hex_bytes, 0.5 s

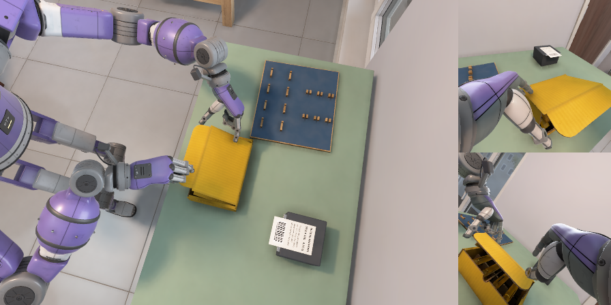R -137 738 195, 55 83 6, 82 -55 13, 17, tips 15 25 124, 15 69 125, 6 44 75, -10 40 66. L -48 811 341, -37 78 -50, -89 -13 45, 69, tips 15 12 123, 15 -99 125, 6 -44 74, -10 -40 66. Base. Camera 912, -3 95 32, 100 3 0

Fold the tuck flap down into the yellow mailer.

AA58DD8CA69E5EBB37D2A80080080080080080080080080080080080080080080080080080052380080080080181F80C800800800800800800800800800
